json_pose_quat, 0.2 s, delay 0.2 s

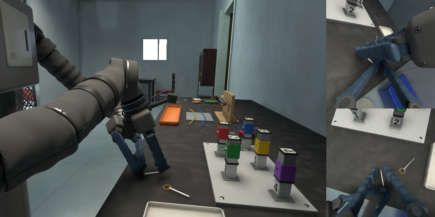R 486 -215 851, 40 1 -92, 3 -100 0, 20. L 425 -218 848, 21 -83 -52, -78 -46 43, 0. Camera 359 -707 1103, 25 95 -20, 97 -25 2
{"right": {"position": [0.486, -0.215, 0.851], "rotation": [0.003, -0.978, -0.015, -0.206], "gripper": 0.020}, "left": {"position": [0.425, -0.218, 0.848], "rotation": [0.392, 0.802, -0.340, 0.297], "gripper": 0.000}}

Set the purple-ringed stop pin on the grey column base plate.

{"right": {"position": [0.489, -0.213, 0.835], "rotation": [0.005, -0.978, -0.027, -0.205]}, "left": {"position": [0.425, -0.219, 0.840], "rotation": [0.391, 0.802, -0.339, 0.297], "gripper": 0.001}}
